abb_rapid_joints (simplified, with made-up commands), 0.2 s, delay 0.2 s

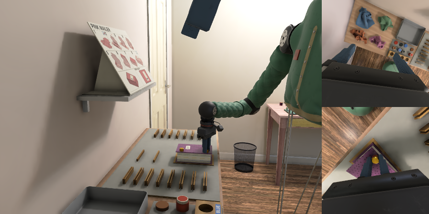R joints 11 45 -41 128 41 -100 89, 485 -216 85, 0 0 -100, 57 82 0, 20. L joints 33 111 -29 105 105 -70 7, 587 762 604, 36 2 -93, 4 -100 0, 110. Torso joints 870. Base. Camera 598 1050 573, 9 -97 -21, -100 -9 -1
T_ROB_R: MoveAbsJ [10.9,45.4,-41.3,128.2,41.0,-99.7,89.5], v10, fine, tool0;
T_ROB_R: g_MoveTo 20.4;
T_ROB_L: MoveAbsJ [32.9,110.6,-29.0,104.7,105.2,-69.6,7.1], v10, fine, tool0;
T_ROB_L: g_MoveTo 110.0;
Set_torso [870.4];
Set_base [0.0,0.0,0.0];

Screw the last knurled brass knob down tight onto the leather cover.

T_ROB_R: MoveAbsJ [4.7,39.5,-32.8,128.2,36.7,-104.7,118.0], v200, fine, tool0;
T_ROB_R: g_MoveTo 0.0;
T_ROB_L: MoveAbsJ [32.8,110.6,-28.9,104.7,105.1,-69.6,7.2], v10, fine, tool0;
